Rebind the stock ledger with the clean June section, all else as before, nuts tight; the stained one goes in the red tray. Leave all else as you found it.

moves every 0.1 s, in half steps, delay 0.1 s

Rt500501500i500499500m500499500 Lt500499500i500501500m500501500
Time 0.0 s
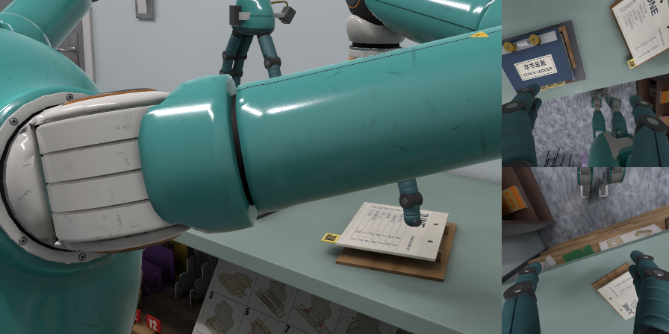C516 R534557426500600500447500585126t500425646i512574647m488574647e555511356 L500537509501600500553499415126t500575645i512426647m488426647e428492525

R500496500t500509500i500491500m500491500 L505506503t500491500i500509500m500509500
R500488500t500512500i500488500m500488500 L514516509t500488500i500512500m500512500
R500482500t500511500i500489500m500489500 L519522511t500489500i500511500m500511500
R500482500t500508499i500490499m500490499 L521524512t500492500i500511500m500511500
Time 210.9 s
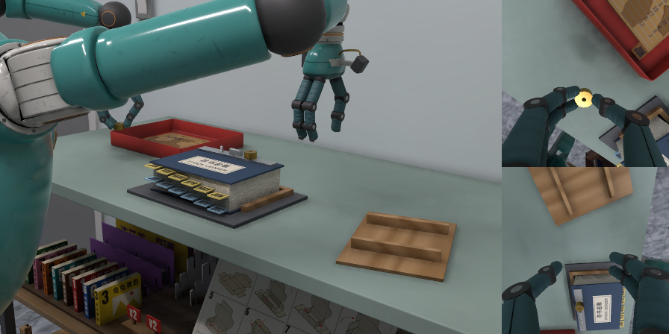C516 R531556516500600500433500426069t500457646i512543646m488543647e510506445 L428568600500600500600500499017t500517645i512484646m488482647e354503613

L582452451500468500500
L589474445500452500500e594476466
L598488441500438500500
L604494437501430498500
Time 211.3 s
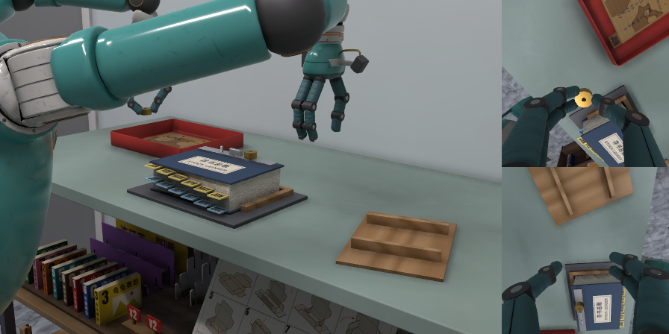C516 R531556516500600500433500425069t500457646i512543646m488543647e510506445 L447561589500600500595500532017t500517645i512484646m488482647e374498606

L605498435503426499500
L605500435503424499500
L604500437501426498500
L595500442501432498500
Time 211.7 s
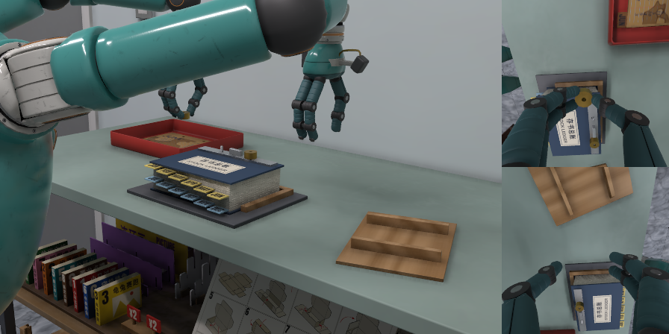C516 R531556516500600500433500426069t500457646i512543646m488543647e510506445 L470560575499600500564500577017t500517645i512484646m488482647e397498592

L583500449501440498500
L562500464501454498500
L540498477501470498500
L519498489501486498500
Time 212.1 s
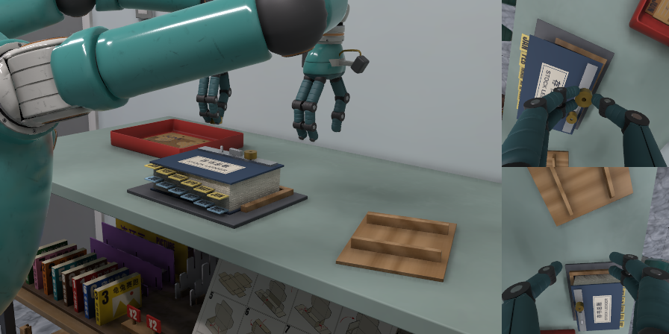C516 R531556516500600500433500425069t500457646i512543646m488543647e510506445 L483561567499600500534500594017t500517645i512484646m488482647e410501578

L506500496
L502500501499500497500
hold
hold
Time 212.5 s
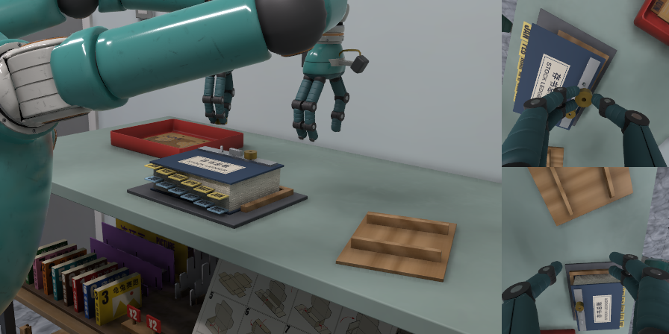C516 R531556516500600500433500425069t500457646i512543646m488543647e510506445 L484560566500600500532500595017t500517645i512484646m488482647e410501578

hold
hold
L500516500
L501532498
L503546499
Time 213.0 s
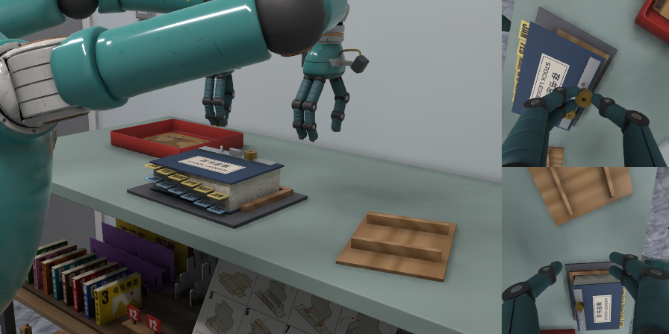C516 R531556516500600500433500426069t500457646i512543646m488543647e510506445 L484564566500600500532500595017t500517645i512484646m488482647e410503578

L504548497
L501542498
L500528500
R500500500 L500522500
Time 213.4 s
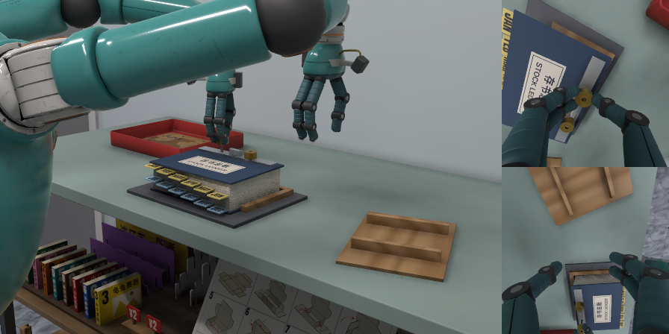C516 R531556516500600500433500426069t500457646i512543646m488543647e510506445 L485572566500600500532500595017t500517645i512484646m488482647e411507579

L500518500
hold
hold
L503502499500550500500
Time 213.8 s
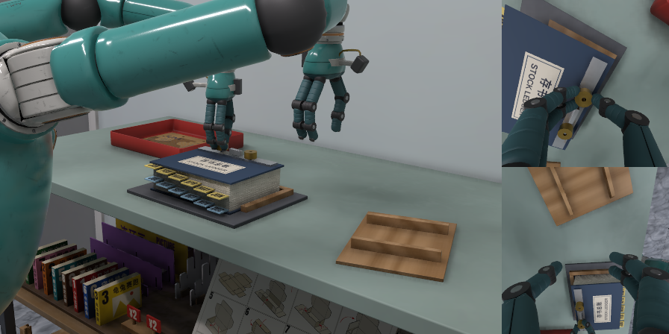C516 R531556516500600500433500426069t500457646i512543646m488543647e510506445 L485574566500600500532500595016t500517645i512484646m488483647e411508579

L503502499499598502500
L501502498499618502500
L501502498500620500500
L501502498500620500500e502504501
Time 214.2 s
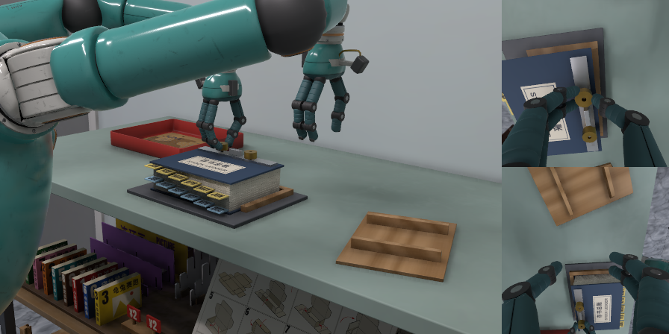C516 R531556516500600500433500426069t500457646i512543646m488543647e510506445 L485574566500600500590500544016t500517645i512484646m488483647e412511580

L499502497500612500500
L499502497502572501500
L500502500500528500500
hold
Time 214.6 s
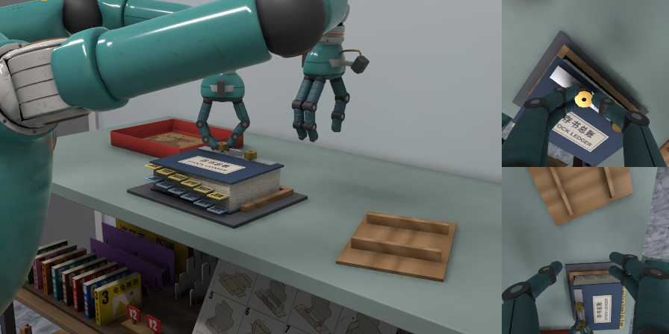C516 R531556516500600500433500426069t500457646i512543646m488543647e510506445 L485575566500600500600500492016t500517645i512484646m488483646e412511580

hold
L500500500t500493497i500506498m500507498
L500496500t500497499i500502499m500502499
L500484500t500501500i500499500m500499500
L502474501500494500500t500502500i500498500m500498500
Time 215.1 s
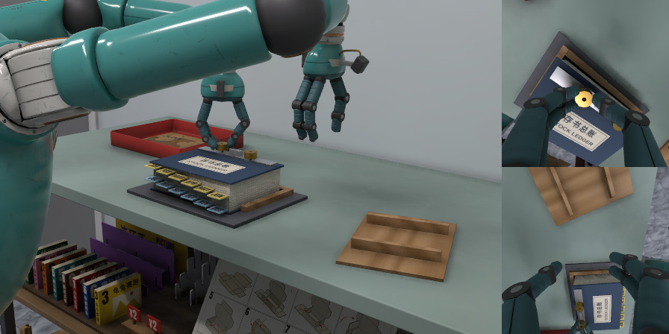C516 R531556516500600500433500425069t500457646i512543646m488543647e510506445 L485574566500600500600500492019t500518645i512483646m488482647e412511580

L501478503500456500500t500503500i500497500m500497500
L499492502500416500500t500504500i500495500m500497500
L499500502502396501500
L499500502503392499500t500502500
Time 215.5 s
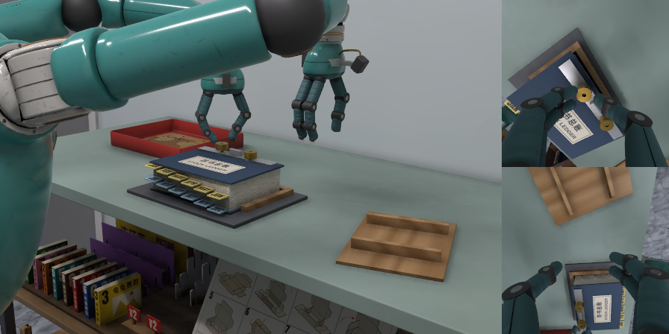C516 R531556516500600500433500426069t500457646i512543646m488543647e510506445 L485571566500600500591500541025t500522645i512479646m488479647e412508579

L500500500501392498500m500499500
L499500502501392498500t500501500
L499500502500392500500
L497500501500392500500
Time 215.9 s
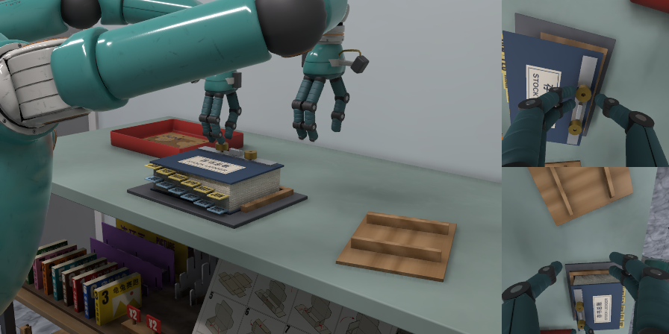C516 R531556516500600500433500426069t500457646i512543646m488543647e510506445 L485571566500600500535500594028t500523645i512478646m488478647e412506578

L498500499501392498500
L497500501501400498500e501482494
L500500500500436500500
L500500500500476500500
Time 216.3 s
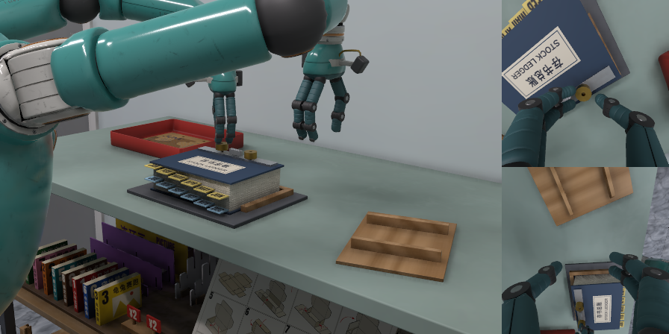C516 R531556516500600500433500425069t500457646i512543646m488543647e510506445 L485571566500600500469500595028t500523645i512478646m488478647e411504577

L500500500500496500500
hold
L500500500500494500500t500496500i500504500m500504500
L498500499500456500500t500495500m500505500
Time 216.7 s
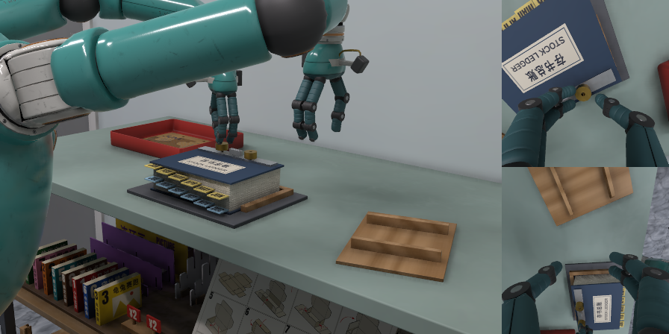C516 R531556516500600500433500425069t500457646i512543646m488543647e510506445 L485571566500600500466500594026t500522645i512479646m488479647e411503577

L498500499500416500500i500504500m500505500
L498500499501396498500i500501500m500501500
L499502497501400498500t500497499i500503499m500503499
L498510499500436500500t500498500i500503500m500502500
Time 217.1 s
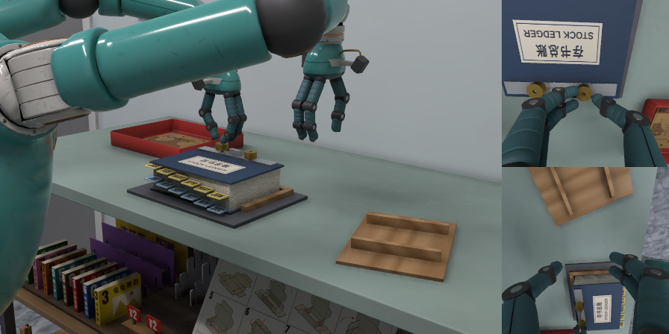C516 R531556516500600500433500426069t500457646i512543646m488543647e510506445 L484571566500600500415500552018t500518645i512482646m488483647e411501576

L500520500500484500500t500497499i500503499m500503499
L501518503500544500500t500492497i500505498m500506498
L501510503499590502500t500499500i500500501m500501500
L499508502499612502500t500497499i500502500m500502499
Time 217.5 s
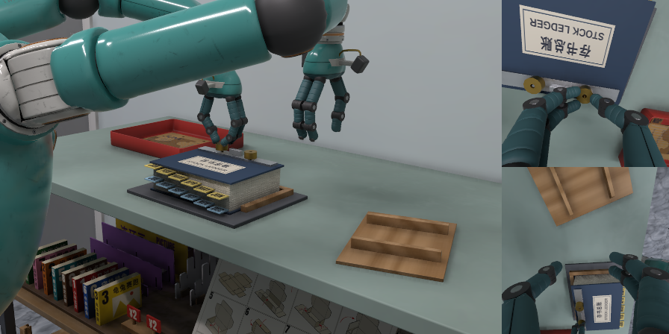C516 R531556516500600500433500426069t500457646i512543646m488543647e510506445 L485573566500600500428500569011t500514644i512485645m488486646e411503577

L499508502501618503500
L499508502501620503500
L499510502501620503500
L501508503499618502500m500501500
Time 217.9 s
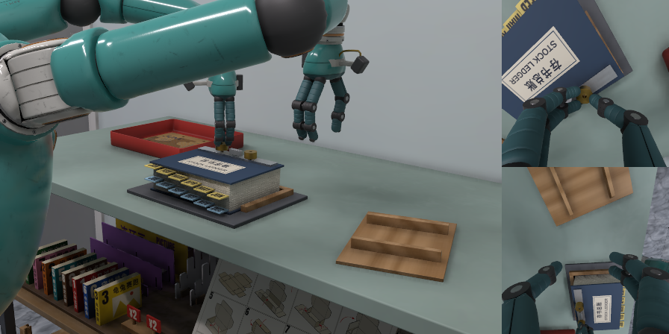C516 R531556516500600500433500426069t500457646i512543646m488543647e510506445 L485573566500600500505500600011t500514644i512485645m488487645e412506578

L501508503499618502500
L501508503500618500500
L501508503500618500500
L501508503500618500500
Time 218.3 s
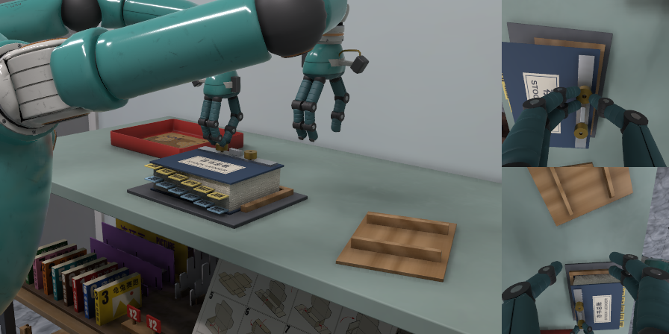C516 R531556516500600500433500425069t500457646i512543646m488543647e510506445 L485573566500600500578500562011t500514644i512485645m488487645e412509579

L501510503502618501500
L499510502502618501500
L499508502499618502500
L501508503499618502500e499506502
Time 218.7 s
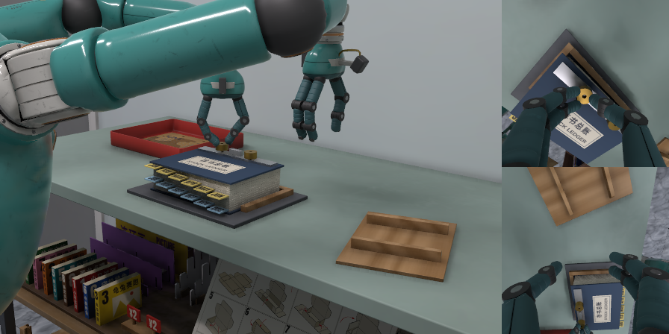C516 R531556516500600500433500425069t500457646i512543646m488543647e510506445 L485573565500600500598500482011t500514644i512485645m488487645e412512580

L501508503499618502500
L500508500500618500500
L500510500499618502500
L499510502499620502500t500497500i500504500m500503500
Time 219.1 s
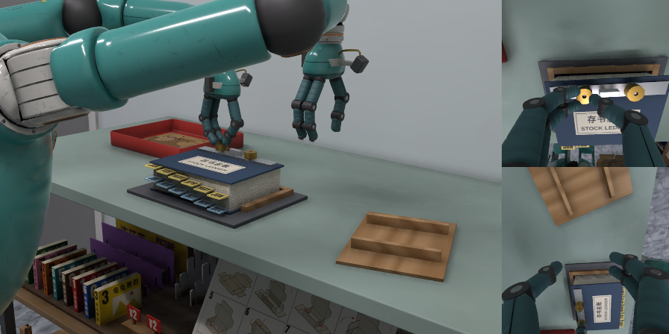C516 R531556516500600500433500426069t500457646i512543646m488543647e510506445 L485573565500600500552500415011t500514644i512485645m488487645e412513580

L499508502499620502500t500496499
L499510502499618502500t500495498i500505499m500504499
L500510500499618502500
L500510500497618501500t500494497i500505498m500505498
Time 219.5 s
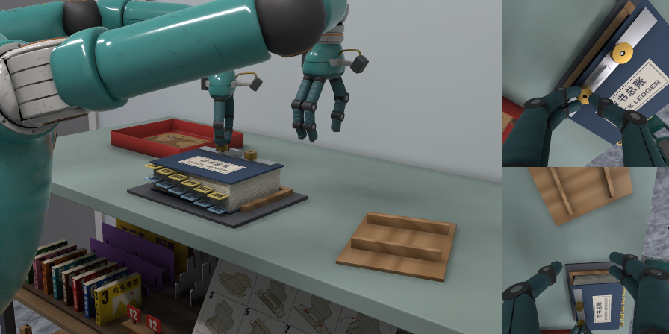C516 R531556516500600500433500425069t500457646i512543646m488543647e510506445 L485573566500600501470501405008t500512643i512486645m488488646e412514581

L498510499497618501500t500496499i500505499m500504499
L497510501499620502500
L497510501499620502500
L497510501499618502500
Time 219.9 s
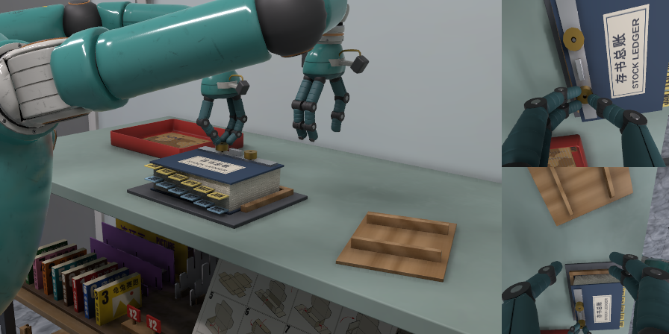C516 R531556516500600500433500426069t500457646i512543646m488543647e510506445 L485573566501600500408501460008t500512643i512486645m488488646e411516582

L497510501499610502500t500497499i500504499m500503499
L497510501501572503500t500498499i500503499
Lt500499500m500502499
L497510501499506502500
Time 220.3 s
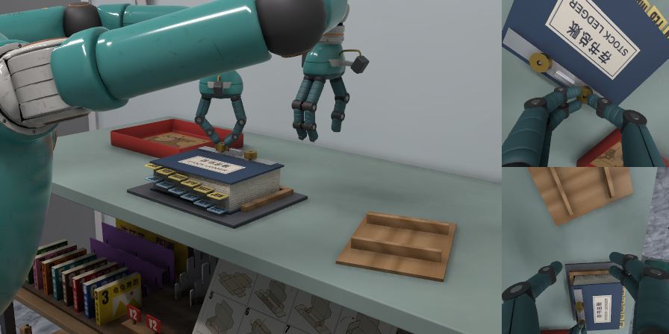C516 R531556516500600500433500426069t500457646i512543646m488543647e510506445 L485573566501600501401501511008t500512643i512486645m488487646e411517582

hold
hold
L498498499t500498499m500503499
L498488499501492503500t500500501i500502500m500501500
L498488499500454500500t500504502i500500501m500499501
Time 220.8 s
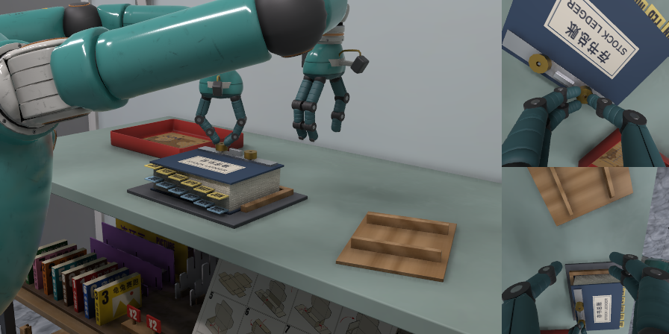C516 R531556516500600500433500426069t500457646i512543646m488543647e510506445 L484572566500600500401500511008t500511643i512485645m488487646e412517582

L498492499501412498500t500506502i500498501m500497501
L498498499500390500500t500506502m500496501
L501500498500384500500e503488495
L503502499501384498500
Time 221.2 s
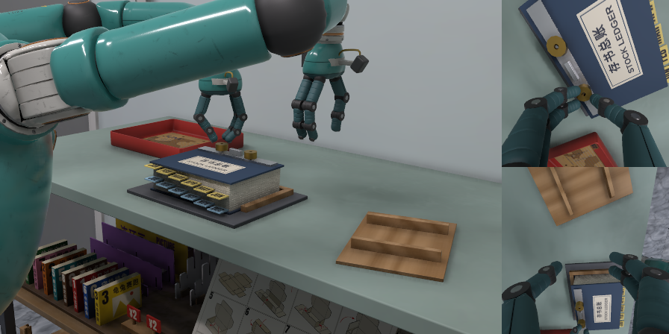C516 R531556516500600500433500425069t500457646i512543646m488543647e510506445 L484571565500600500414500449015t500517645i512484646m488484647e411515582

L503500499501386498500t500501500
L500500500500386500500
L501500498500384500500
L503500499501384498500
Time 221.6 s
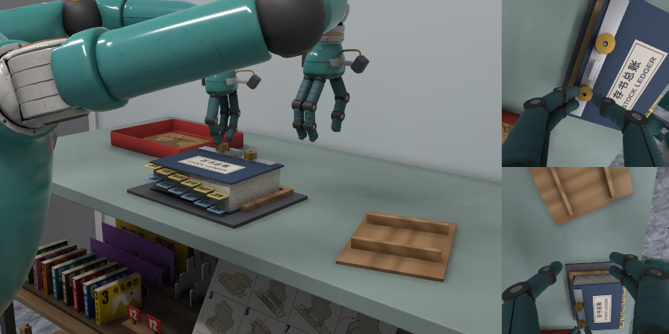C516 R531556516500600500433500426069t500457646i512543646m488543647e510506445 L484571565500600500481500402017t500518646i512484646m488483647e412513581

L503500499503386499500
L502502501500386500500
L502500501500384500500
L501500503501384498500
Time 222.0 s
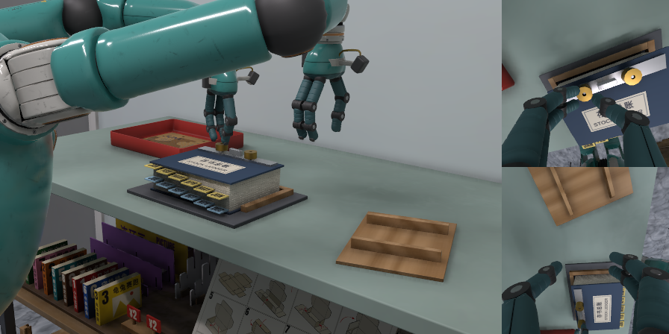C516 R531556516500600500433500426069t500457646i512543646m488543647e510506445 L485571565500600500561500420017t500518646i512484646m488483647e412512580

L502500501501386498500e500484496
L501500503500386500500
L501500503500384500500
L499500502501384498500
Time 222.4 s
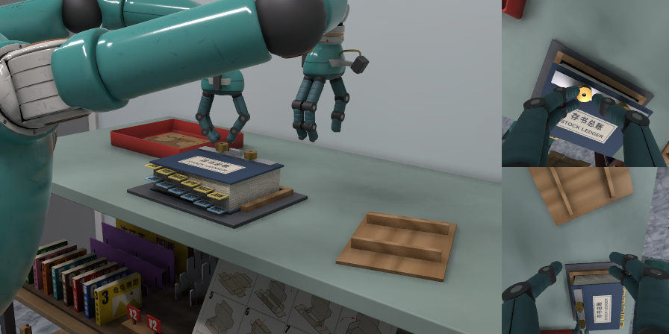C516 R531556516500600500433500426069t500457646i512543646m488543647e510507445 L485571566500600500600500493017t500518646i512484646m488483647e412509579

L499500502503386499500
L499500502500386500500
L499500502500384500500
L499500502500384500500
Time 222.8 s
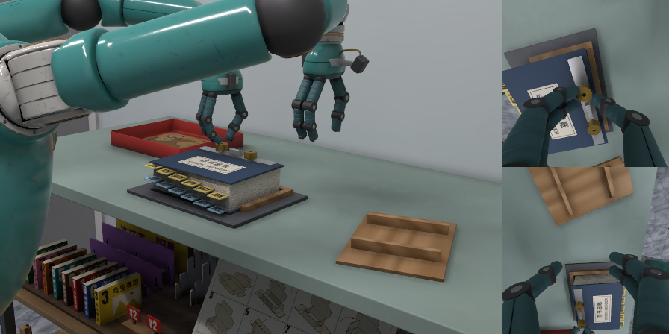C516 R531556516500600500433500426069t500457646i512543646m488543647e510507445 L485571566500600500572500570017t500518646i512484646m488483647e412507579

L497500501501386498500
L497500501501386498500
L497500501500386500500
L498500499500384500500e502480487
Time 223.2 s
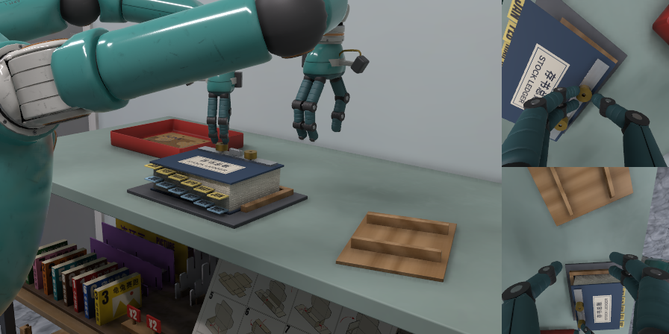C516 R531556516500600500433500426069t500457646i512543646m488543647e510507445 L485571566500600500496500600017t500518646i512484646m488483647e411504578

L498500499502384501500
L499498497501386498500
L499502497501394498500
L500500500500432500500
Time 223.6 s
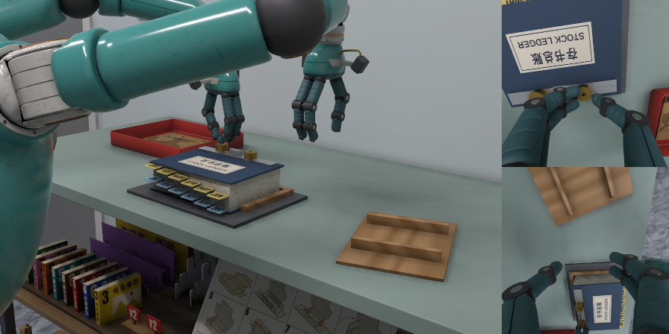C516 R531556516500600500433500425069t500457646i512543646m488543647e510507445 L484571566500600500423500563017t500518646i512484646m488483647e411500576

L500500500500474500500
hold
hold
L500510500t500499500m500501500
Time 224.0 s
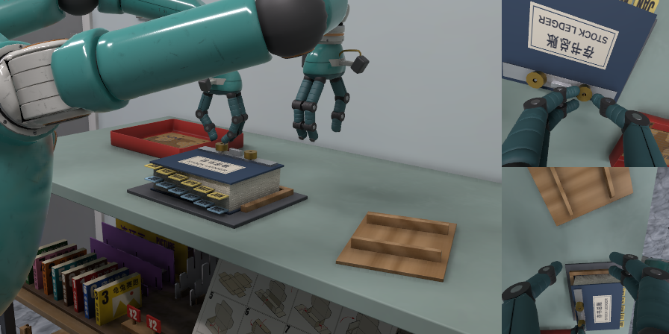C516 R531556516500600500433500425069t500457646i512543646m488543647e510507445 L484571566500600500411500546017t500518646i512484646m488483647e411500575

L500520500500508500500t500495498i500503499m500504499
L500518500499548502500t500499500i500500501m500501500
L501508503499590502500t500496499i500503499m500503499
L499506502499612502500t500495498i500504499m500503499
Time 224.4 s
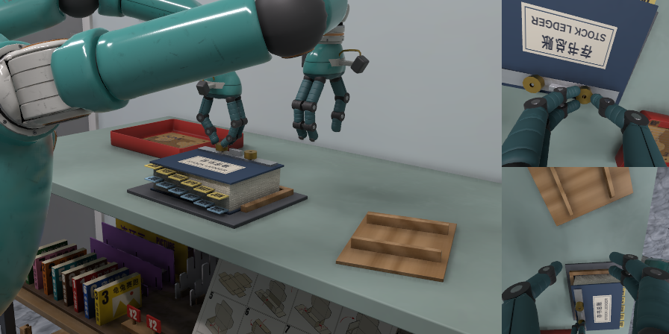C516 R531556516500600500433500426069t500457646i512543646m488543647e510507445 L485573566500600500424500565015t500517645i512484646m488485646e411503576

L499506502499616502500
L501508503499618502500
L499506502499618502500
L500506500499618502500t500497499
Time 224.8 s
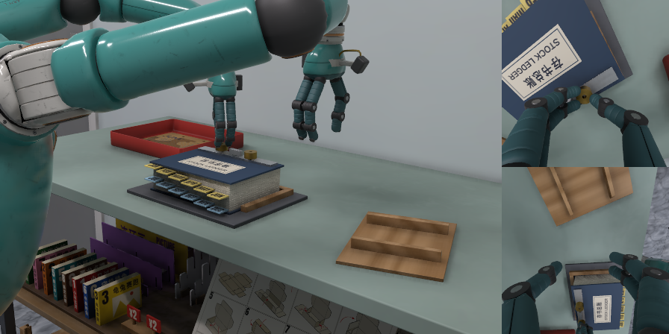C516 R531556516500600500433500426069t500457646i512543646m488543647e510507445 L485573566500600500498500600012t500515644i512485646m488485646e411506578

L502506501501618503500
L502506501502618501500
L500506500500616500500
L500506500499616502500
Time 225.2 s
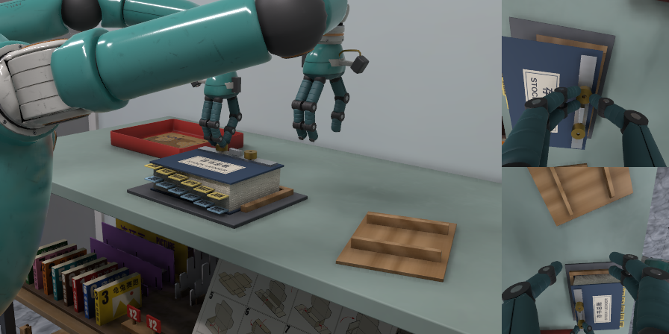C516 R531556516500600500433500425069t500457646i512543646m488543647e510507445 L485573566500600500574500567012t500514644i512485646m488486646e412509579

L500508500499618502500
L500508500499618502500
L500506500499618502500
L500506500499618502500
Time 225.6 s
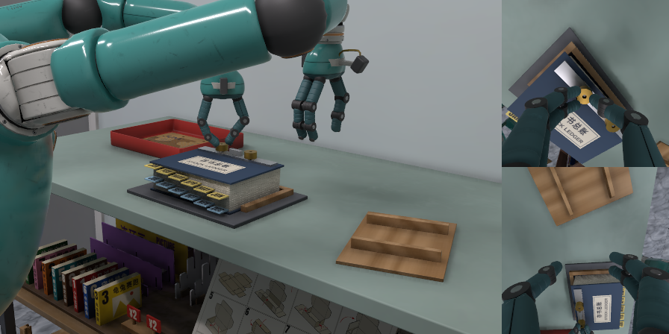C516 R531556516500600500433500425069t500457646i512543646m488543647e510507445 L485573565500600500599500489011t500514644i512486646m488486646e412512580

L500508500500618500500e501506503
L500508500500618500500
L498508499499616502500
L498508499499616502500
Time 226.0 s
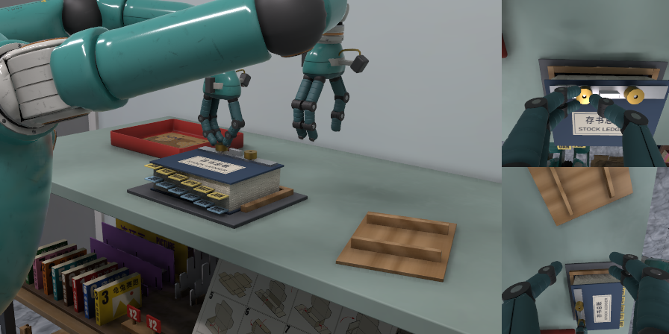C516 R531556516500600500433500425069t500457646i512543646m488543647e510506445 L485573565500600500557500418011t500514644i512486646m488486646e412513581

L498508499499618502500
L498508499499618502500
L498508499499618502500
L498508499499618502500
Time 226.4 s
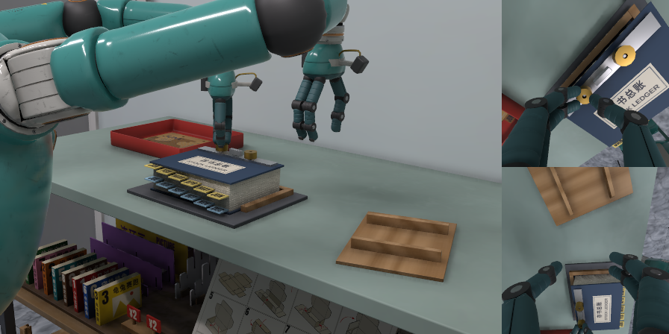C516 R531556516500600500433500425069t500457646i512543646m488543647e510506445 L485573565500600500476500403011t500514644i512485646m488486646e412515581

L497508501499618502500
L499508502499618502500
L499508502499618502500
L499508502499618502500
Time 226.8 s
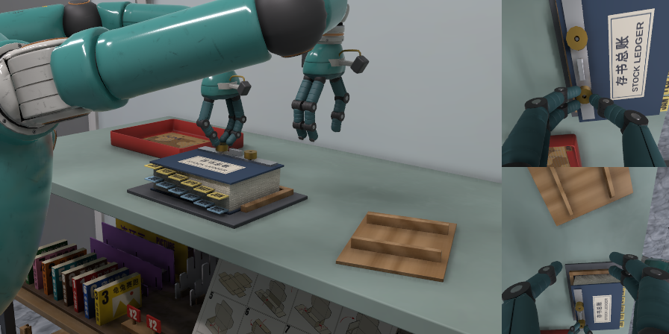C516 R531556516500600500433500425069t500457646i512543646m488543647e510506445 L484573566500600501411501454011t500514644i512486646m488486646e411516582

L499508502499610502500
L497508501499570502500
L498508499499528502500
hold
